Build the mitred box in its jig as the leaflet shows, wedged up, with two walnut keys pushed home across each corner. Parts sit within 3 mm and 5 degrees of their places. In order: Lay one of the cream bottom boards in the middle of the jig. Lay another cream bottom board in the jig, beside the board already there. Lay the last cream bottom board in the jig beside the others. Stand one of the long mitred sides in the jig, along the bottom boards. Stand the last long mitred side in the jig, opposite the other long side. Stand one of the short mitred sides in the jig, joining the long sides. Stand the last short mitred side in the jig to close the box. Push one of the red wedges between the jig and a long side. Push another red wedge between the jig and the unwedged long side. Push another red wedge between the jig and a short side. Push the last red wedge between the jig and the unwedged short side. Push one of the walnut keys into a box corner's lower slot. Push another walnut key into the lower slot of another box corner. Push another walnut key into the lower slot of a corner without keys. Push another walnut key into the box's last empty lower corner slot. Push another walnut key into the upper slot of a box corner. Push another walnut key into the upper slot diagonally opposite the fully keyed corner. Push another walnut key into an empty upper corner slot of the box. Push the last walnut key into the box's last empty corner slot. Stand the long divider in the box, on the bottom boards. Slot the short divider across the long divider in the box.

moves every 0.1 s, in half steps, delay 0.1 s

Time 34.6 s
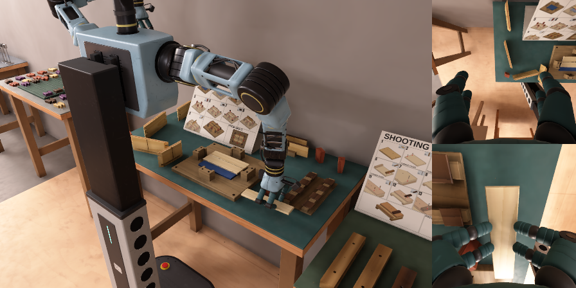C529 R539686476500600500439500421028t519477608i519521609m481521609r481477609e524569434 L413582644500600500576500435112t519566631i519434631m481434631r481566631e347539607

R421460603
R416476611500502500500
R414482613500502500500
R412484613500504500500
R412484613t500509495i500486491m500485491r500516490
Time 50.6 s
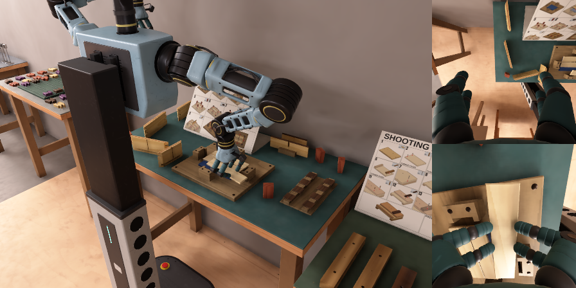C529 R506683517507599508427511433028t519478608i519522609m481522609r481478608e540588460 L413582644500600500576500435112t519566631i519434631m481434631r481566631e347539607

R467498555489486507500
R465504553491488507500i500483488
R466514547494490505500
R468528539
R475532528498496502500
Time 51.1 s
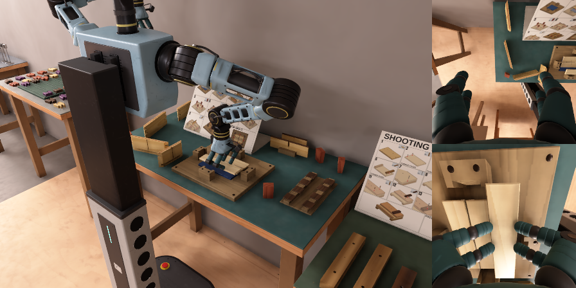C529 R500683528501600501434501425028t519478608i519522609m481522609r481478608e543593475 L413582645500600500576500435112t519566631i519434631m481434631r481566631e347539607

R487524515500498502500
hold
hold
R498500498
hold
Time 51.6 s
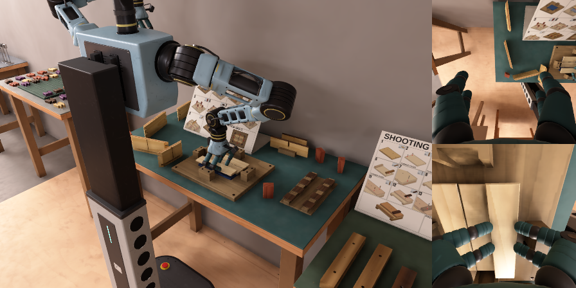C529 R497687532500600500435500424028t519478608i519522609m481522609r481478608e542597481 L413582644500600500576500435112t519566631i519434631m481434631r481566631e347539607

hold
R500502500500502500500
R502506500
R502512498
R500516498
R500516498
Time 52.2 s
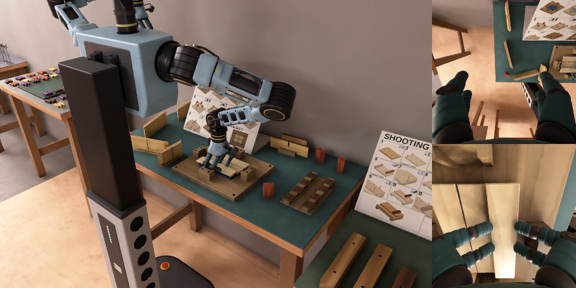C529 R497688532500600500434500425028t519478608i519522609m481522609r481478608e542598481 L413582645500600500576500435112t519566631i519434631m481434631r481566631e347539607

R500512498
hold
hold
R498500498
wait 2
L498500498
L492504501500496500500
L481514508500490498500e490510497
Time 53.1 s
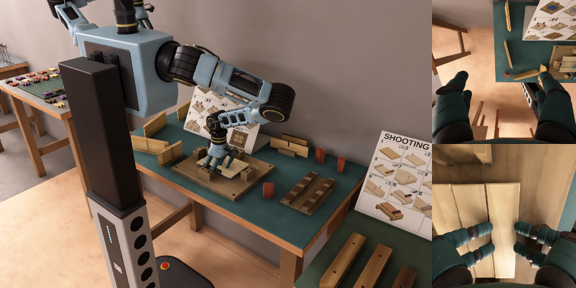C529 R497690532500600500434500425028t519478608i519522609m481522609r481478608e541599481 L413582645500600500576500435112t519566631i519434631m481434631r481566631e347539607

L470528517500482498500e482518494
L460546525500476498500e474528494
L451564528500472498500e470540495
L449582530500468496500e466552495
L452600526498466496500e468562497
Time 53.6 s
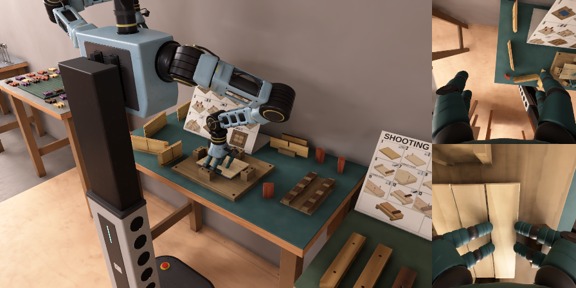C529 R497690532500600500434500425028t519478608i519522609m481522609r481478608e541599481 L407589649502600500584498445112t519566631i519434631m481434631r481566631e343544606

L462616519496468498500e474570502
L477628508494472497500e483578509
L498636498494478499500e491586515
L519636488496484500500e502584522
L538632477498492502500e514576529
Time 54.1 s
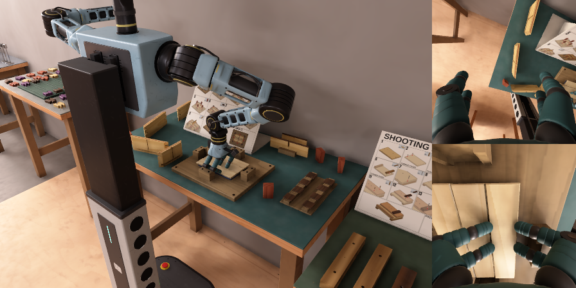C529 R497690532500600500434500425028t519478608i519522609m481522609r481478609e541599481 L401615653505600496594494466112t519566631i519434631m481434631r481566631e338562608

L553622470
L561610465502504504500
L561594463504508504500e533558533
L557578465506510505500e535542531
L551562468508510503500e534520529
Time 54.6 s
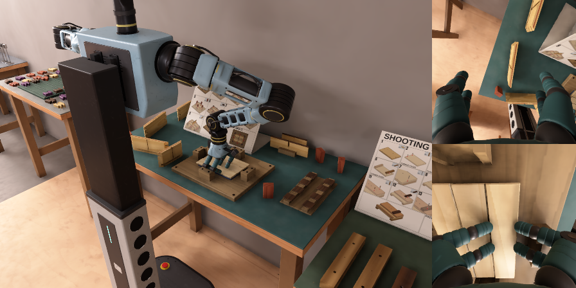C529 R497690532500600500434500425028t519478608i519522609m481522609r481478608e541599481 L411639647502600495594496466112t519566631i519434631m481434631r481566631e344575614

L542546474508510503500e532510525
L532534479506510503500e526504520
L519522486
L509510491502504500500
hold
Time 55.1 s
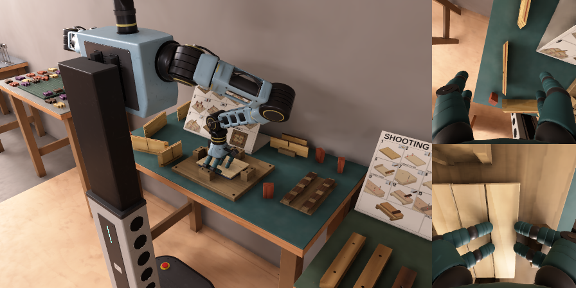C529 R497690532500600500434500425028t519478608i519522609m481522609r481478608e541599481 L419648643500600499592500460112t519566631i519434631m481434631r481566631e348576617

L500500496
hold
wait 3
L498498496
L499496494
hold
